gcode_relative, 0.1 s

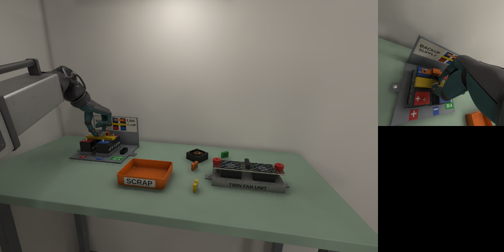R 761 288 924, 1 -1 -100, 94 -34 1, 2, tips 20 32 122, 16 62 122, 6 36 87, -9 31 79, -18 33 70. Base. Camera 172 -242 1157, 92 27 -27, 29 -96 2

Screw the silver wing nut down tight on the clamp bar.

G91 G1 X0.0 Y0.4 Z5.6 A-0.2 B0.0 C1.2 S0.0
M100 (thumb) -1.4 -0.1 0.8
M100 (index) 0.4 4.3 1.5
